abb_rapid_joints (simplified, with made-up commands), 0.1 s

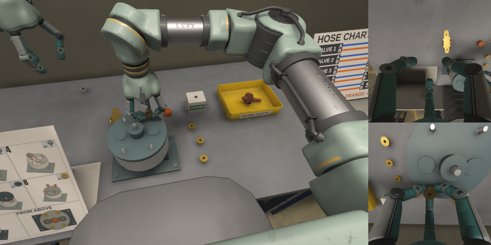R joints 94 10 -87 96 -124 114 167, 460 27 167, 0 0 -100, 47 88 0, 21, tips 0 -18 146, 16 9 146, -17 10 146. L joints 117 33 -110 68 -106 115 -67, 590 274 289, 0 0 -100, 50 -87 0, 59, tips 0 37 147, 33 -19 147, -32 -19 147. Torso joints 341. Camera 101 -12 568, 60 -11 -79, -18 -98 0
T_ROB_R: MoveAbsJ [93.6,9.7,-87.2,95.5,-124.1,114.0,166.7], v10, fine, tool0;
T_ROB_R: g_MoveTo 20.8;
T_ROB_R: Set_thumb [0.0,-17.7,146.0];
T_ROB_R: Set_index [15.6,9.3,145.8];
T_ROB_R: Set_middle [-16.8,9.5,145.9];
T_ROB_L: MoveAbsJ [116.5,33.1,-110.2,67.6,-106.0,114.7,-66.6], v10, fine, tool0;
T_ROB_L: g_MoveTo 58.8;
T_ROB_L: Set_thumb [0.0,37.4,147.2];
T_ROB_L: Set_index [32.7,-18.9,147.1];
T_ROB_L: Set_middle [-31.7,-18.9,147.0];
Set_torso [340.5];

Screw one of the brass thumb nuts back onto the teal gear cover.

T_ROB_R: MoveAbsJ [87.5,9.0,-79.3,95.2,-136.0,125.5,173.8], v400, fine, tool0;
T_ROB_R: g_MoveTo 6.2;
T_ROB_R: Set_thumb [0.0,-4.2,139.1];
T_ROB_R: Set_index [-2.8,2.8,135.8];
T_ROB_R: Set_middle [0.6,-1.9,135.8];
T_ROB_L: MoveAbsJ [116.2,33.2,-109.7,67.7,-106.5,114.9,-66.5], v20, fine, tool0;
T_ROB_L: g_MoveTo 58.4;
T_ROB_L: Set_index [32.5,-18.7,147.1];
T_ROB_L: Set_middle [-31.6,-18.9,147.1];
Set_torso [341.9];
